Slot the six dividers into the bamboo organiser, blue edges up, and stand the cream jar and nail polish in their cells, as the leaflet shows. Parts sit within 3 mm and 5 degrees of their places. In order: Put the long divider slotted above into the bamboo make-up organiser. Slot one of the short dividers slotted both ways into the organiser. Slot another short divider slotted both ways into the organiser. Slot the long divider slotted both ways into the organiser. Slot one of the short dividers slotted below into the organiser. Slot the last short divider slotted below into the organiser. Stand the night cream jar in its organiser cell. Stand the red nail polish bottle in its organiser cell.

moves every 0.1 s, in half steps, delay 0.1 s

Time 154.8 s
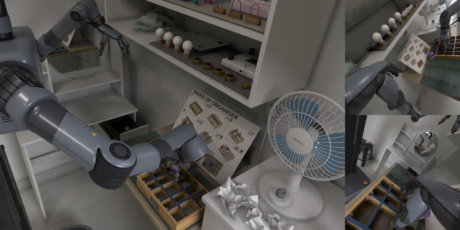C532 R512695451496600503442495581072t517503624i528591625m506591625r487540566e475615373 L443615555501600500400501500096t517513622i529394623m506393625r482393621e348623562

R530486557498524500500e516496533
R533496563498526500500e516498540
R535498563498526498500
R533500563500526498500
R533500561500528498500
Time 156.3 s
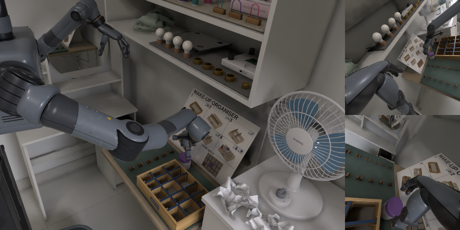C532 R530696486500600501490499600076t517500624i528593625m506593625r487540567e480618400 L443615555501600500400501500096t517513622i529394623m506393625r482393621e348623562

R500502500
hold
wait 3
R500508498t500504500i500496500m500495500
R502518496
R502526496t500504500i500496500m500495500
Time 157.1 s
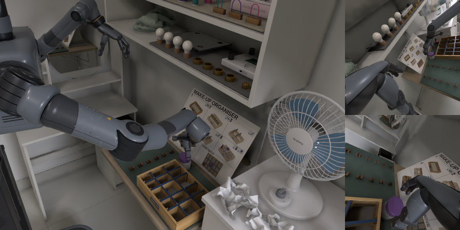C532 R530698486500600501490499600075t517501624i528592625m506592625r487540567e480618400 L443615555501600500400501500096t517513622i529394623m506393625r482393621e348623562

R500528500500502500500t500504500i500496500m500495500
R500524500t500504500i500496500m500495500
R500516500t500504500i500496500m500495500
R498510500t500504500i500495500m500495500
R500506500t500504500i500495500m500495500
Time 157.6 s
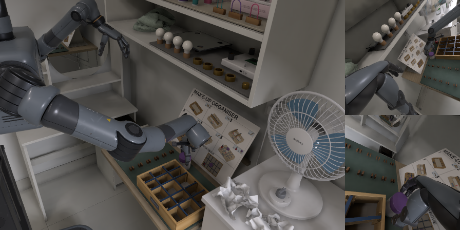C532 R531704485500600501491499600061t517507624i527586625m506584625r487540567e478621404 L443615555501600500400501500096t517513622i529394623m506393625r482393621e348623562

Rt500504500i500495500m500495500
Rt500504500i500495500m500501500
R500500498t500504500i500501500m500502500
Rt500504500
Rt500504500
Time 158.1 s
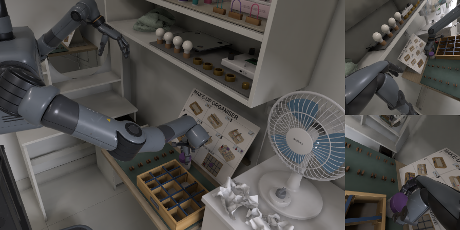C532 R530705486500600501491499600052t517512624i527581625m506581625r487540567e478622404 L443615555501600500400501500096t517513622i529394623m506393625r482393621e348623562

Rt500504500
Rt500504500
R500498500t500499500
R500486500t500508499i500495500m500495499r500500499e507488493
R500470500t501518497i499490499m500490498r500500497
R500448500t502526494i499487499m500487497
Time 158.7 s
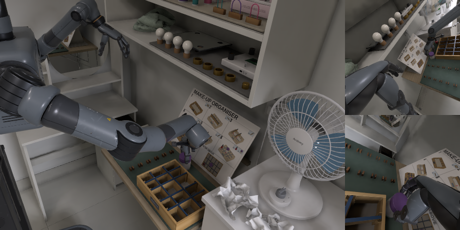C532 R531703485500600501491499600048t517517624i527582625m506581624r487540566e478621403 L443615555501600500400501500096t517513622i529394623m506393625r482393621e348623562

R498428500r500500497
R497418492500502500500t502526494i499486498m500486497r500500497
R494422479500506500500r500500497
R482446448500518500500r500500497e498462412
R471476417500528500500r500500497e484464389
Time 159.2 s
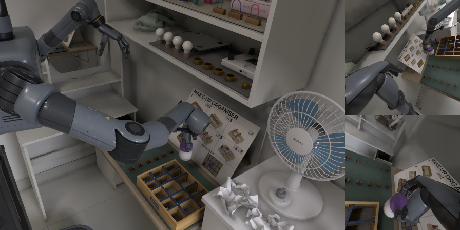C532 R530684482501600501495499600045t516518624i527581625m506580624r487540561e481613392 L443615555501600500400501500096t517513622i529394623m506393625r482393621e348623562

R463494397500532502500
R461498396500534502500r500501497
R461500398500536502500
R461500404502534502500
R467504417500528502500t503526493r500501499
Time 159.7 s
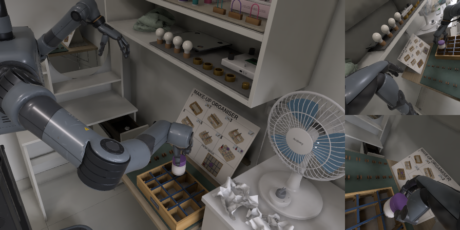C532 R521683457501600501524499597045t516518624i527581625m506580624r487541558e473604362 L443615555501600500400501500096t517513622i529394623m506393625r482393621e348623562

R473510435500522502500
R486516459500514502500
R494520481500508502500
R497516494
R500510500
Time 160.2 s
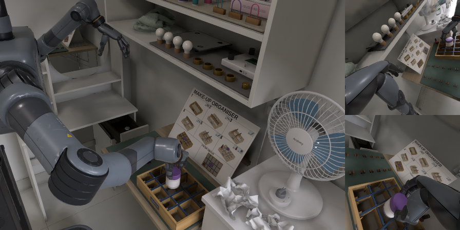C532 R515686442500600502541498591045t516518623i527581625m506580624r487542557e464601350 L443615555501600500400501500096t517513622i529394623m506393625r482393621e348623562

R500504500
hold
hold
hold
hold
R502502500
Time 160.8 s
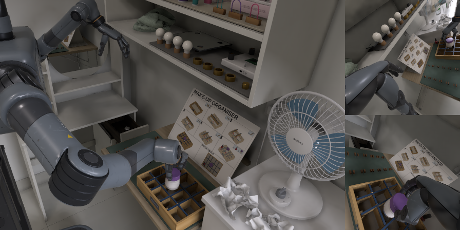C532 R515687442500600501541499591045t516518623i527581625m506580624r487542557e463602350 L443615555501600500400501500096t517513622i529394623m506393625r482393621e348623562

R502506500
R500508498498502502500
R500510498
R500510500t504526494r500501500
R500510500
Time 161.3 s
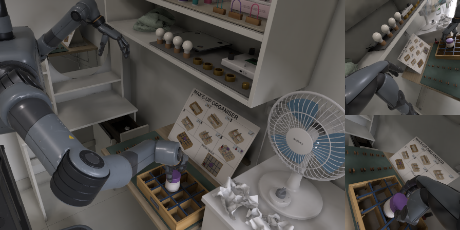C532 R515689441499600500542500591045t516518623i527581625m506580624r487542557e464603350 L443615555501600500400501500096t517513622i529394623m506393625r482393621e348623562

R500510500
R500510500
R498510500
R498510500
R500510500
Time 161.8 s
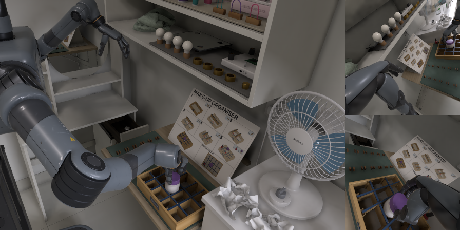C532 R515693442499600501542500591045t518518624i527581625m506579624r486543557e464605351 L443615555501600500400501500096t517513622i529394623m506393625r482393621e348623562

R500510500
R500510500
R500510500
R500510500
R500510500
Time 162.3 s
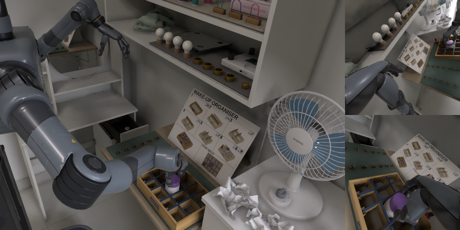C532 R515696442499600500542500591045t518518624i527581625m506579624r486543557e464607352 L443615555501600500400501500096t517513622i529394623m506393625r482393621e348623562

R500510500
R500510500
R498510500
R498510500
R500510500
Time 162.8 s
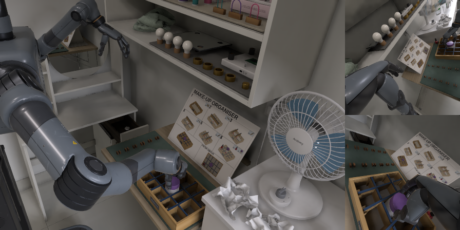C532 R515699442499600501542500591045t518518624i527581625m506579624r486543557e464609353 L443615555501600500400501500096t517513622i529394623m506393625r482393621e348623562

R500510500
R500510498
R500508498
R500506500
hold
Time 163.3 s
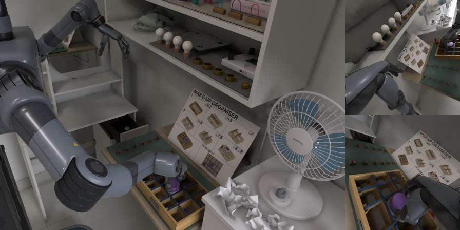C532 R516701442499600501542500591045t518518624i527581625m506579624r486543557e464611353 L443615555501600500400501500096t517513622i529394623m506393625r482393621e348623562

R500502500
R500502500
hold
Rt501524495i499488499m500489498
Rt500511498i500495499m500495499
Rt500499500i500501500m500500501
R500500500m500501500
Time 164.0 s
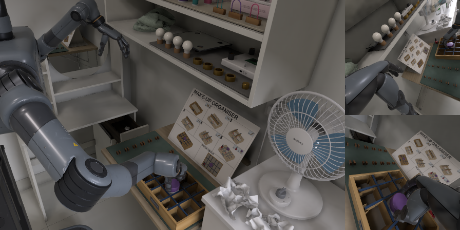C532 R515702442500600501542500591046t517518624i527581625m506579624r486543557e464611354 L443615555501600500400501500096t517513622i529394623m506393625r482393621e348623562

Rt501499500i500502500m500502500
Rt500499500i500502500m500502500
Rt500497500i500504500m500504500
R500492500t500489500i501508500m500508500r500498504
R500480500t500490500i500505500m500506500r500499505
R504460500t500494500i500501500m500502500r500499505
R508444499500500498500t499499500r500499505
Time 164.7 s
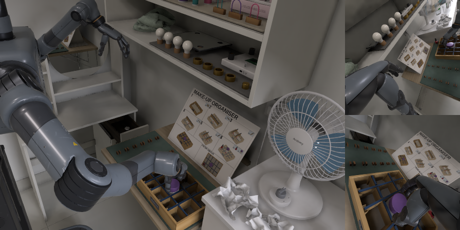C532 R515700442499600501542500591064t517508624i527589625m506588625r487542560e464610353 L443615555501600500400501500096t517513622i529394623m506393625r482393621e348623562

R532446499497504494500i500498500r500499505
R562460499493510491500r500499504
R584480497491514487500
R596494498490516485500
R600500497492516485500e526520539
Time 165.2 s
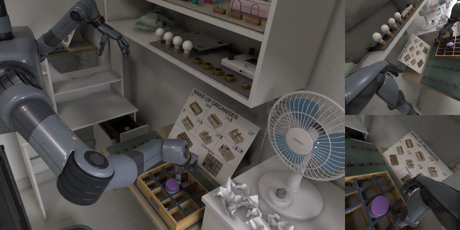C532 R528688441506600496548500588064t517507624i527587625m506587625r487540566e466606354 L442614555501600500400501500096t517513622i529394623m506393625r482393621e348623562

R600500497492514483500
R598500495492514481500
R594504496492514481500
R580512495494512485500
R558522498497510488500
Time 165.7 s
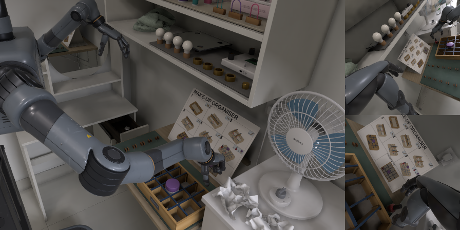C532 R555689440520597487559499581064t517507624i527587625m506587625r487540566e473613366 L443615555501600500400501500096t517513622i529394623m506393625r482393621e348623562

R534526498497506492500
R516522500
R504516500500500496500
R500510500
R500506498
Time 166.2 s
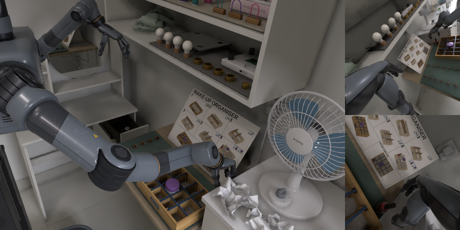C532 R564694440525596484563497578064t517507624i527587625m506587625r487540566e474618374 L443615555501600500400501500096t517513622i529394623m506393625r482393621e348623562

hold
hold
hold
hold
R500510500t500503500i500496500m500496500
R500520498500502500500t500504500i499495500m500495500
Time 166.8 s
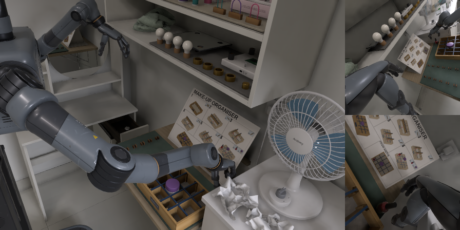C532 R564695440526595484563496578064t517507624i527587625m506587625r487540566e474618374 L443615555501600500400501500096t517513622i529394623m506393625r482393621e348623562

R500530498t500504500i499495500m500495500
R502534500t500504500i500495500m500495500
R500530500498500500500t500504500i500495500m500495500
R500520500t500504500i500495500m500495500
R500512500t500504500i500495500m500495500
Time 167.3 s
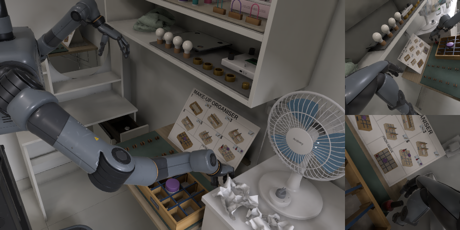C532 R564702439525595483563497577051t517512624i527580625m506580625r487540566e473622377 L443615555501600500400501500096t517513622i529394623m506393625r482393621e348623562

R500508500t500504500i500495500m500495500
Rt500504500i500495500m500495500
R500500500t500504500i500495500m500495500
Rt500504500i500495500m500495500
Rt500505500i500495500m500495500
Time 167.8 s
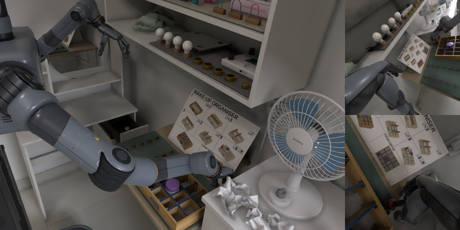C532 R564704439525595483563497577038t517517624i526572625m506572625r487540566e473623378 L443615555501600500400501500096t517513622i529394623m506393625r482393621e348623562

Rt500505500i500495500m500495500
Rt500505500i500495500m500494500
Rt500505500i500495500m500494500
Rt500505500i500495500m500494500
Rt500505500i500495500m500494500
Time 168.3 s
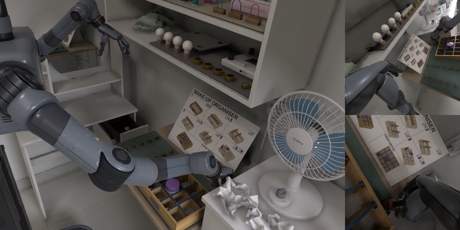C532 R564704439525595483563497577023t517524624i525565625m506564625r487540566e473623378 L443615555501600500400501500096t517513622i529394623m506393625r482393621e348623562

Rt500505500i500495500m500494500
Rt500506500i500495500m500494500
Rt500506500i500495500m500494500
Rt500501500i499494500m500494500
Rt501510497i500496498m500495497r500500499
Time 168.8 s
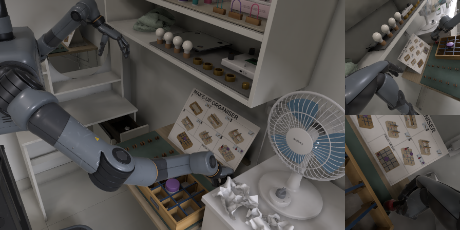C532 R564704439525595483563497577010t517531624i524558625m506556625r487540566e473623378 L443615555501600500400501500096t517513622i529394623m506393625r482393621e348623562

Rt502520493i499492496m500492494r500500497
Rt503529489i499489495m500490493
Ri499488495r500500497
R500496500i499487495m500488494r500500497
R500486500t503525490
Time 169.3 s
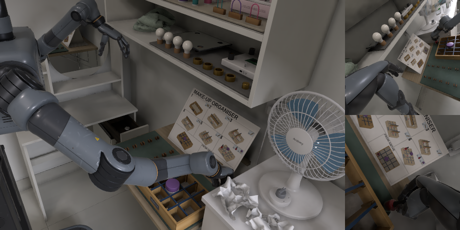C532 R564704439525595483563497577006t517533623i524557625m506554624r487540563e473623378 L443615555501600500400501500096t517513622i529394623m506393625r482393621e348623562

R500472500r500500497
R500452500
R500434500r500500497
R500424500e509456471
R494424501
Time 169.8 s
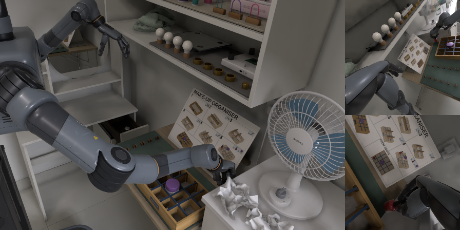C532 R565694439525595483564497577006t517533623i524557625m506555624r487540559e474619374 L443615555501600500400501500096t517513622i529394623m506393625r482393621e348623562

R476432505500504500500r500501499
R453446511500510502500
R425468516500514502500
R408488520502518502500i499486494r500501499
R400500523502520502500
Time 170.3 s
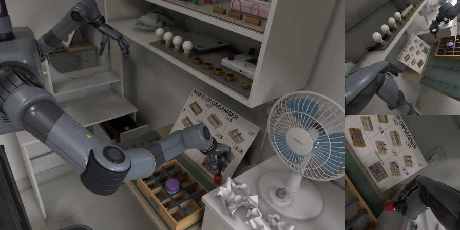C532 R557679441524595482567497574006t517533623i524557625m506555624r487541558e472612365 L443615555501600500400501500096t517513622i529394623m506393625r482393621e348623562

R400500523500520500500
R400502523500520500500e481520490
R400502525500520502500
R400502525498520502500
R398502523498520502500
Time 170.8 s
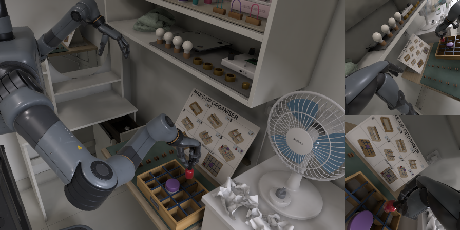C532 R527678447520596479581496559006t516533623i524557624m506555624r487542557e465618360 L443615555501600500400501500096t517513622i529394623m506393625r482393621e348623562

R398502523498520502500
R400502523498520500500
R400504525498520500500e487544530
R406506524498520500500e490542533
R429520518498514500500
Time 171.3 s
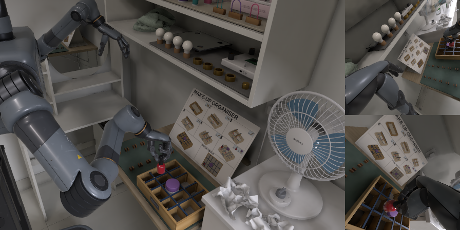C532 R500678453516596475590496543006t516533623i524557624m506555624r487542557e460629364 L443615555501600500400501500096t517513622i529394623m506393625r482393621e348623562

R455536511500508500500
R478536504500504502500
R492526503
R498516500
R500508500
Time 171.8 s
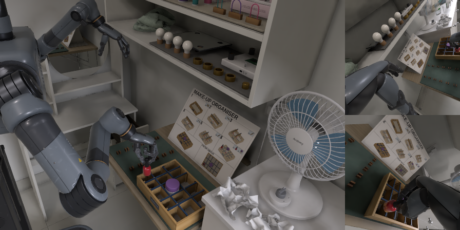C532 R489685455514596474593496536006t516533623i524557624m506555624r487542557e457635368 L443615555501600500400501500096t517513622i529394623m506393625r482393621e348623562

R500504500
hold
hold
hold
hold
R500506500502502502500
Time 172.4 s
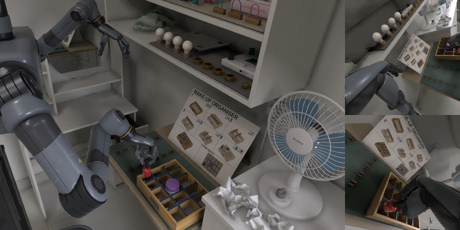C532 R489687455514596474593496536006t516533623i524557624m506555624r487542557e457636368 L443615555501600500400501500096t517513622i529394623m506393625r482393621e348623562

R502516498506502503500
R502522498
R500524498
R498524500
R500526500
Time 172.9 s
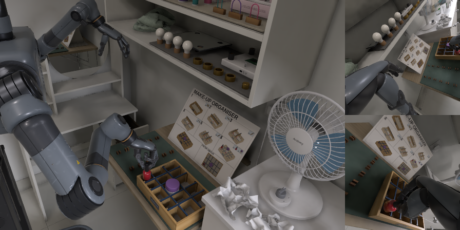C532 R489692455512596476594497535006t516533623i524557624m506555624r487542557e455636367 L443615555501600500400501500096t517513622i529394623m506393625r482393621e348623562

R500524500
R500524500
R500524500e500502504
R500526500e500502504
R500522500e498502502
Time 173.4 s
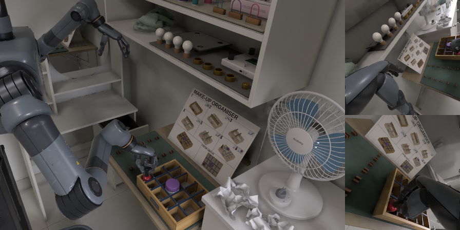C532 R489698455512596476594497535006t516533623i524557624m506555624r487542557e454638368 L443615555501600500400501500096t517513622i529394623m506393625r482393621e348623562

R500520500t505525490r500501500
R500514500
R498508500
R498502500
hold
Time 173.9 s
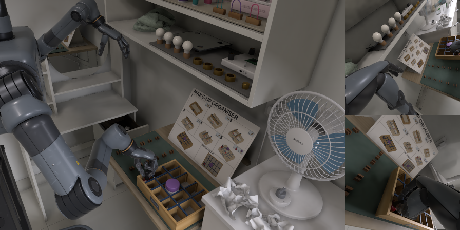C532 R489702455512596477594497535006t517533623i524557624m506554624r486543557e454639369 L443615555501600500400501500096t517513622i529394623m506393625r482393621e348623562

hold
Rt503519494i499489496m500491496
R500500500t501507498i500496499m500497499
Rt500499500i500501500m500501500
Rt500499500i500501500m500501500
Rt500499500i500502500m500502500
R500498500t500498500i500502500m500502500
R500488500t500495500i501506500m500507500r500499501
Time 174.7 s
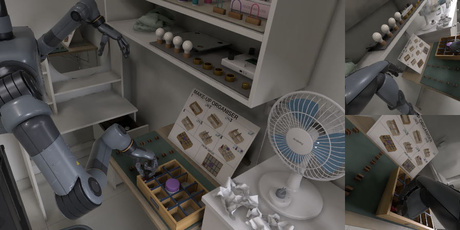C532 R489702455512596477594497535010t517531624i525559625m506556625r486543557e454639369 L443615555501600500400501500096t517513622i529394623m506393625r482393621e348623562

R500474500t500489499i501512499m500516499r500499505
R500454498t500487500i501515500m500518500r500497507
R500438498t500491500i501511500m500513500r500498507
R499430492t500496500r500499505e515480486
R498428486m500501500r500500503e514476482
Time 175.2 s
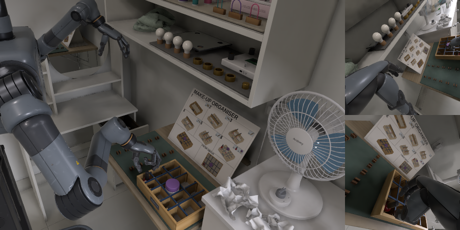C532 R489693455512597477593497535039t517519623i526574625m506574625r487540563e455637367 L443615555501600500400501500096t517513622i529394623m506393625r482393621e348623562

R497432470r500500502e505472469
R493436452e495464454
R489444435e487452437
R488452427
R490466441
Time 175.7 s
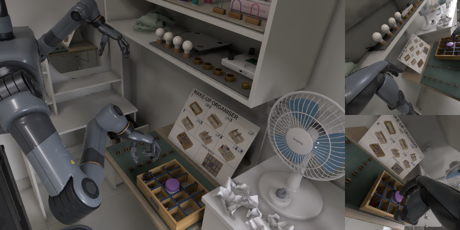C532 R487675445512597477594497535041t517518623i526576625m506576625r487540566e455627356 L443615555501600500400501500096t517513622i529394623m506393625r482393621e348623562

R494480460
R495484474500500500500e451516477
R496486478e405574492
R495488476e384594509
R497492474e401572517
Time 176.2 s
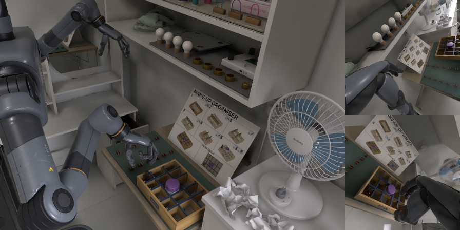C532 R486669434512597478593497536041t517518623i526576625m506576625r487540567e442627346 L443615555501600500400501500096t517513622i529394623m506393625r482393621e348623562

R500496482e435544517
R501500492498502500500e469524513
Re491510507
hold
R500500500
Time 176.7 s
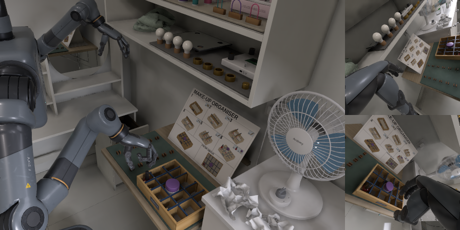C532 R485667430511597477594498535041t517518623i526576625m506576625r487540567e427638349 L443615555501600500400501500096t517513622i529394623m506393625r482393621e348623562

hold
hold
hold
hold
hold
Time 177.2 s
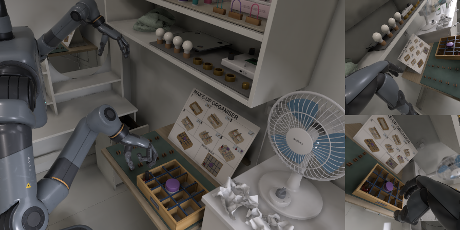C532 R485667430511597477594498535041t517518623i526576625m506576625r487540567e427638349 L443615555501600500400501500096t517513622i529394623m506393625r482393621e348623562

hold
hold
hold
hold
hold
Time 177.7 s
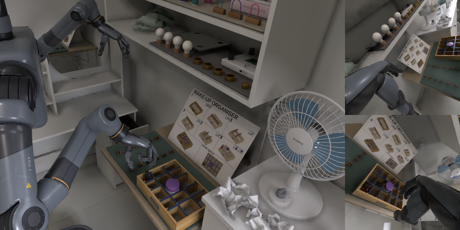C532 R485667430511597477594498535041t517518623i526576625m506576625r487540567e427638349 L443615555501600500400501500096t517513622i529394623m506393625r482393621e348623562

hold
hold
hold
hold
hold
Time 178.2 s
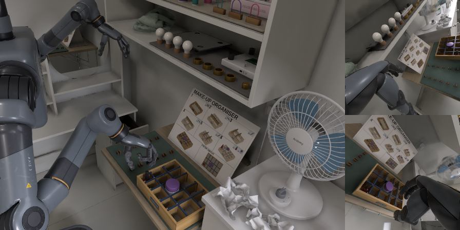C532 R485667430511597477594498535041t517518623i526576625m506576625r487540567e427638349 L443615555501600500400501500096t517513622i529394623m506393625r482393621e348623562

done
